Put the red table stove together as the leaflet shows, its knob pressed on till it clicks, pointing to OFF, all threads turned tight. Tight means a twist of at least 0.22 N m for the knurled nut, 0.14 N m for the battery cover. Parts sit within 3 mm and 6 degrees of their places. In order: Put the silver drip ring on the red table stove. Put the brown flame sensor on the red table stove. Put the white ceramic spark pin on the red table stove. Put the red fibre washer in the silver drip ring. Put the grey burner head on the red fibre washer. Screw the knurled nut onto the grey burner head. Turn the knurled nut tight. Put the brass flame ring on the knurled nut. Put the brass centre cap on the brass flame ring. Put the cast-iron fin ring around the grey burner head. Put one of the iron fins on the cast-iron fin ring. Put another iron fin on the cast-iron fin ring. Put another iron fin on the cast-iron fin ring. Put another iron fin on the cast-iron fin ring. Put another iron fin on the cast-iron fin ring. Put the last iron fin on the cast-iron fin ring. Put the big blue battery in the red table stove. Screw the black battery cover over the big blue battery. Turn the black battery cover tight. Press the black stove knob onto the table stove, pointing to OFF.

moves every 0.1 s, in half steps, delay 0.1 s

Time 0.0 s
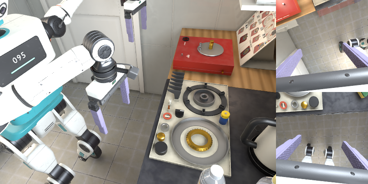C544 R472629353500600500452500412128e409579316 L492621477500600500452500412128e433569521

hold
L500502500
L503508496498500501500
L505518488494498501500
L509532482490496503500e506508499
L513544476486494503500e506508499
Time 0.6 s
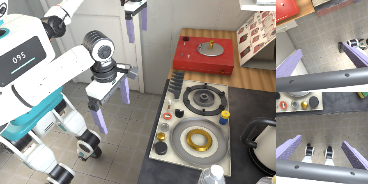C544 R472629353500600500452500412128e409579316 L492623476500600498453498412128e433570521

L516554470484492503500e508520503
L516566463479490503500e512524501
L517578461478486504500e510526502
L519586457476482505500e512530501
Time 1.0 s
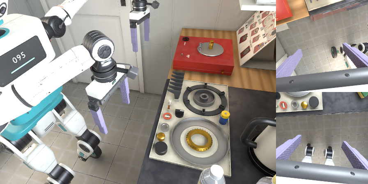C544 R472629353500600500452500412128e409579316 L495636470497599485458485410128e435573521

L518594455474478506500e512534501
L517602456471474505500e510538502
L514610460471470505500e506544504
L511622468474464506500e507546501
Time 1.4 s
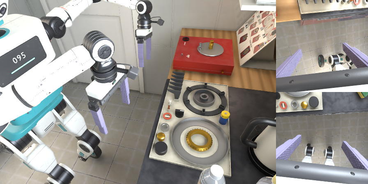C544 R472629353500600500452500412128e409579316 L499660459497593463478463410128e438585522

L508640480478456509500
L503670505482444513500
L491700536491438518500
L467714556500442522500e490606489
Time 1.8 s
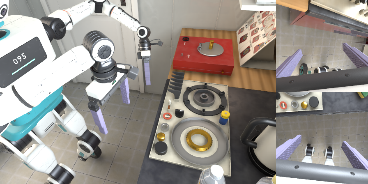C544 R472629353500600500452500412128e409579317 L500694458505586449515449415128e438603522

L439714558507450523500e490600480
L414708553514458524500e488604470
L391704546519466524500e482606462
L373692540520472523500e480600454
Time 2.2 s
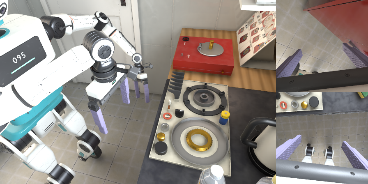C544 R472629353500600500452500412128e409579316 L488736468506589455550458424128e436621517

L362674532524480522500e477594449
L358654523525486519500e476586445
L363632515523492515500e475578439
L374612510523498511500e475570434
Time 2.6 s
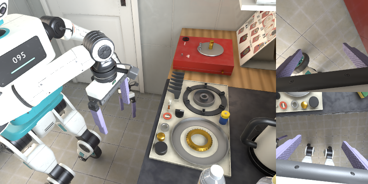C544 R472629353500600500452500412128e409579316 L458775475496595469567480429128e431642506

L386594504521502507500e475562434
L403578496518506505500e475554434
L419564493516510501500
L437552489515512499500
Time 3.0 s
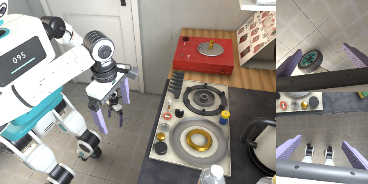C544 R472629353500600500452500412128e409579316 L432796475490598483568494427128e424657492

L453542485512512497500
L466532481509510496500
L474526479506510495500
L487520477504510494500
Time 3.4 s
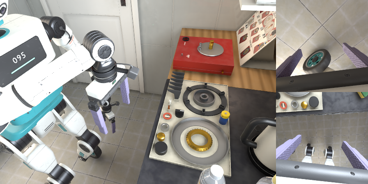C544 R472629353500600500452500412128e409579316 L420806471492599493560500420128e417665477

L489514481503508496500
L495510485503506496500
L497506490503504496500
hold
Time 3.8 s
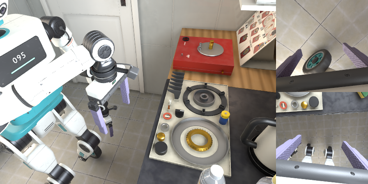C544 R472629353500600500452500412128e409579316 L418809467495600495555499417128e415667471

L499502498
hold
hold
hold
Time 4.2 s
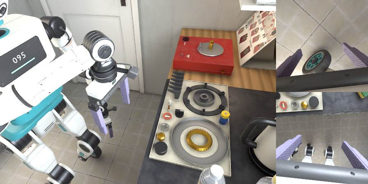C544 R472629353500600500452500412128e409579316 L418810467495600496555499417128e414667471

hold
R481494485500504500500
R461488470500506500500e470480452
R451486464500506500500e462476445
R449486463500508500500e460486446 Le504498500
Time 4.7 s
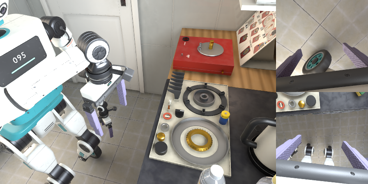C544 R468628350500600500450500413128e405577311 L418810467495600496555499417128e414668471

R448486461501508502500e456480450
R448486461501508502500e453476454
R448484461501510502500e455484457
R448486461501510502500
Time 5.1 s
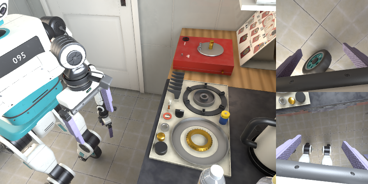C544 R456624341501600500445501417128e395572299 L418810467495600496555499417128e415667471

R448486461501508502500
R448486461499508503500
R448484461498508501500e447480468
R448484461500508500500e441474471
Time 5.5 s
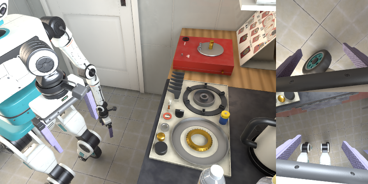C544 R445621332500600500439500421128e385572290 L418810467495600496555499417128e415667471

R448484461501508502500e444488472
R449486460501508502500e449498473
R450486462501508502500
R448486461499508503500
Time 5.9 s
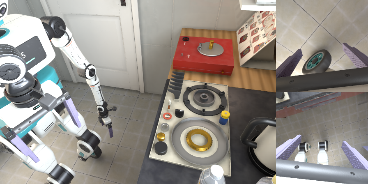C544 R432617322501600500434501425128e368569282 L418810467495600496555499417128e414667470

R448486461498510501500
R448484461500510500500e438494483
R448484461501508502500e437488489
R449486463501508502500e442496490
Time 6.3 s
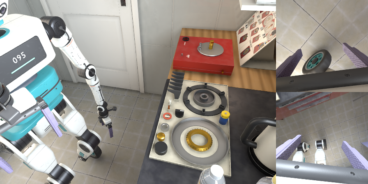C544 R420614313501600500428501430128e355568278 L418810467495600496555499417128e415667470

R454488465501508502500
R461490470498506501500
R477494485
hold
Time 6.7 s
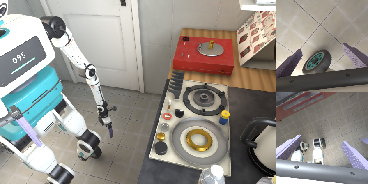C544 R410612307501600500425501434128e346570276 L418810467495600496555499417128e415667471

R500500500501500502500
hold
hold
B500500504
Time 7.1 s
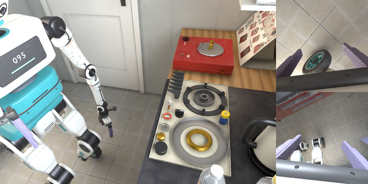C544 R410611306500600500425500434128e346570276 L418810467495600496555499417128e415667471

B501500510
B502500517
R502500499 B502500525
L498500501 B502500532
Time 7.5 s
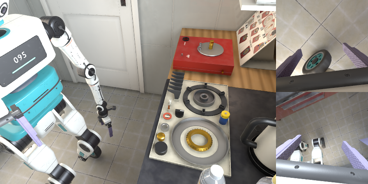C544 R413611308500600500427500432128e350570276 L417810468495600496558499418128e414667472

B503500538
R501500502 B504500544
R503500501 B504500550
B504500556
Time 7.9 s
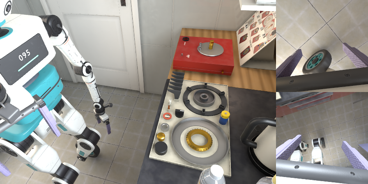C544 R426611314500600500435500424128e367570275 L410810474496600495567499425128e407667478

B505501561
B505501566
B505500570
B506500573
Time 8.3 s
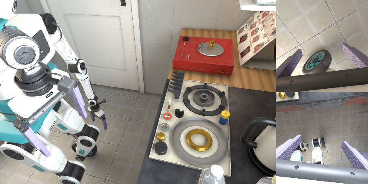C544 R447611330500600500453500412128e402569281 L397810483497600494581499442128e391667487

R500500500 B506500575
B506501578
B506501580
B507500581
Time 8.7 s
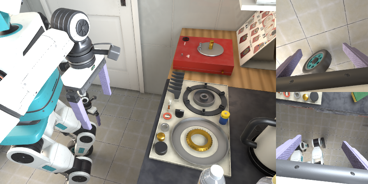C544 R464611350500600500473500404128e426569290 L383810489498600494591499460128e379667491

B507500581
R500500500 B506501581
B506501580
B506500579
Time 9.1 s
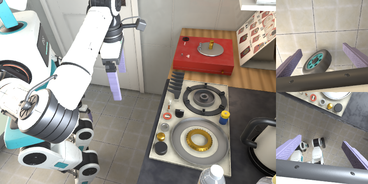C544 R478612377499600500498500400128e457569310 L365810492500600494599499484128e360667492

B506500577
B506500574
B506501570
B505501566
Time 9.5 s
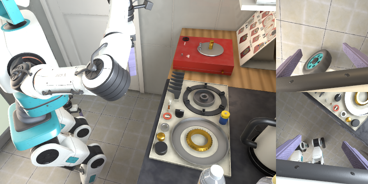C544 R485611406500600500522500402128e480569335 L348810490501600494600499508128e343667489

B505500562
B504500557
B504500552
B504500546
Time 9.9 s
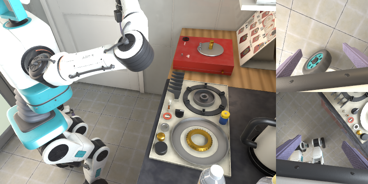C544 R485611430500600500540500408128e494569360 L334810485502600494596499527128e330667484

B503500539
R501500497 B502500533
B502500526
B502500519
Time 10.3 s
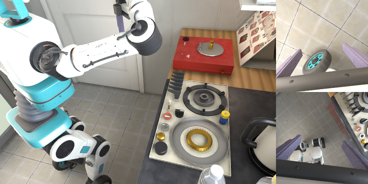C544 R482611446500600500552500415128e501569379 L325810481503600494592499540128e321667478

B501500512
hold
B504500501
B510500500
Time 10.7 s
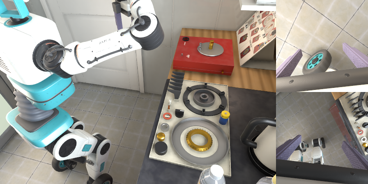C544 R481611450500600500555500416128e503570382 L324810480503600495590499543128e320667478

R503502501 B518500500
B526500500
B534500500
B540500500
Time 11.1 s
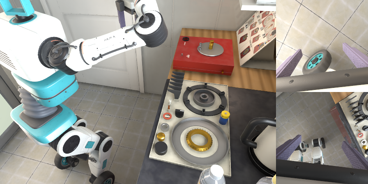C544 R486611455500600500555500416128e507570388 L328810486503600495590499543128e324667483

L503500501 B546500500
B552500500
L500500500 B557500499
B560500499
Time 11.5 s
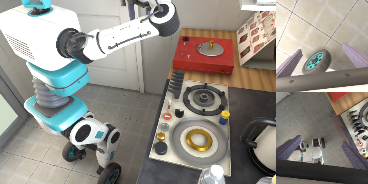C544 R498611471500600500555500416128e519570404 L340810502503600495590499543128e336667500

B563500500
B566500500
B569500499
B570500499
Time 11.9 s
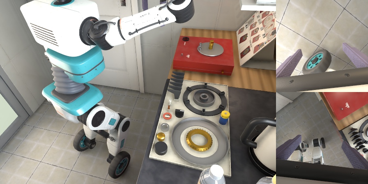C544 R515611494500600500555500416128e536570426 L357810525503600494590499543128e353667522

B569500500
B567500500
B566500499
B563500499
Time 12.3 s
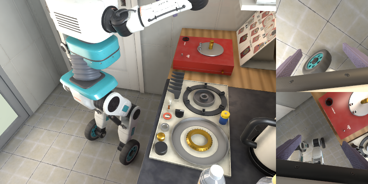C544 R536611522500600500555500416128e559570457 L378810552503600494590499543128e376667553

B560500500
B556500500
B550500500
B544500500
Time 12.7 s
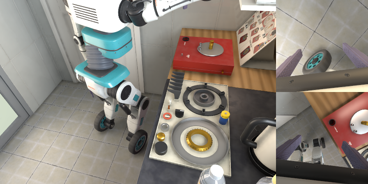C544 R550611540500600500554500416128e571570473 L392810571503600494591500542128e388667569

B538500500
B532500499
B525500499
B517500500
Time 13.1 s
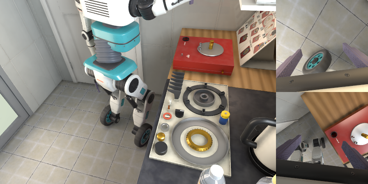C544 R561612554500600500554500416128e581570487 L403810585503600494591500542128e399667583

B509500500
B502500499
B500500494
B501500485
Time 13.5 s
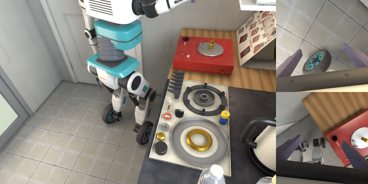C544 R564612558500600500554500416128e584570490 L406810589503600494591500542128e402667587

B502500476
L501500502 B503500469
B503500462
B504500455
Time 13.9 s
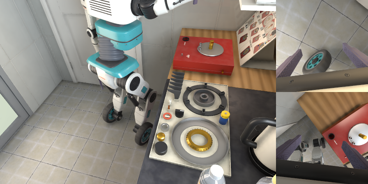C544 R566611551500600500548500413128e582570482 L411810593503600494593499536128e407667591

R501500497 B504500448
B505500442
L502500499 B505500437
B505499432
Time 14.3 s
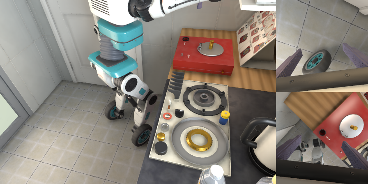C544 R571611534500600500534500406128e575570463 L424810600502600494598499521128e420667599

L501500502500502500500 B506499428
B506500425
L500500500 B506500422
B506499421
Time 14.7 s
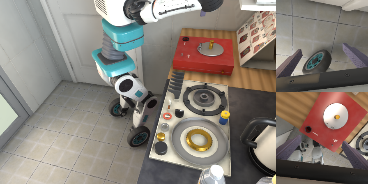C544 R572611506500600500509500400128e556570434 L447810607500600494600499495128e445667608

B506499420
B506500420
B506500421
B506500422
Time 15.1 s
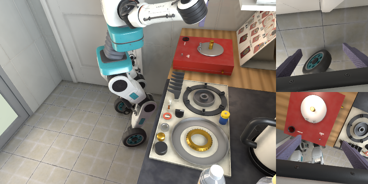C544 R567611479500600500484500401128e533570413 L471810608499600494595499470128e469667609

B506499425
B506499428
B505500432
B505500437
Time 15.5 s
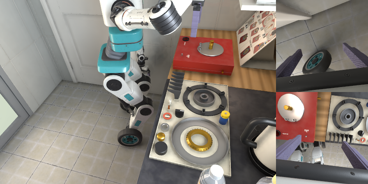C544 R556611456500600500462500408128e509570400 L492810604497600494586499449128e490667606

B504500443
B504500449
B503500455
B503500462
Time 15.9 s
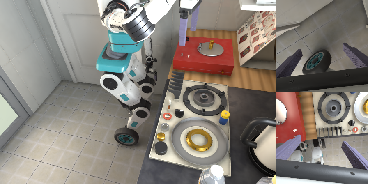C544 R544611441500600500447500415128e489570394 L507810598496600495576499435128e505667600

R501500502 B503500470
L498500501 B502500478
B501500486
B500500493
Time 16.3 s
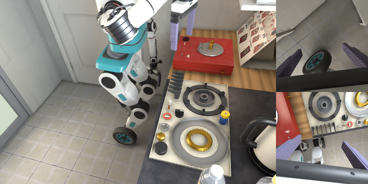C544 R538611435500600500440500420128e481570393 L514810594496600495570499429128e511667597

hold
hold
R494516478502508499460
R490536456505520496460
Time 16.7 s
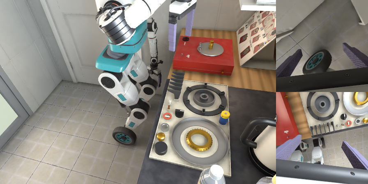C544 R537612434500600500439500421128e479571392 L514810594496600495570499428128e511667597

R483552437506528495460
R479560426505532493460
R479564421505534493460
R480564418507534492460
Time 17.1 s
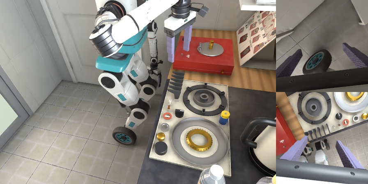C544 R534624419505600504423507437084e463582387 L514810594496600495570499428128e511667597

R480564418505534491460
R480564418504534489460
R480564418502534490500
R480564418502534490500
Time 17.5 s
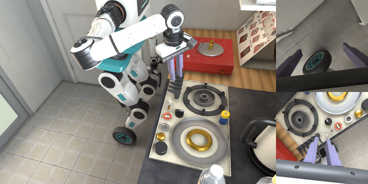C544 R530637403513599507411514457013e449589387 L514810594496600495570499428128e511667597

R482562418502534490500
R482562418502534490500
R481564416502534490500
R479564417499534489500
